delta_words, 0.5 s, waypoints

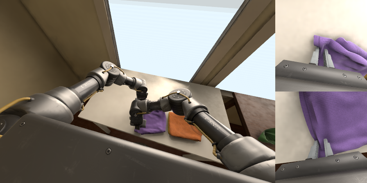R 12 767 207, 7 100 4, 98 -6 -17, 19. L 39 767 366, 5 100 -6, 98 -6 -17, 16. Base. Head 14 54. Camera 783, 0 81 58, 100 0 0

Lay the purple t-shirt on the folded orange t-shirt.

R right 5 down 2 near 1 tipaway 0 close 8 L right 4 down 3 tipaway 0 close 5 B500500500
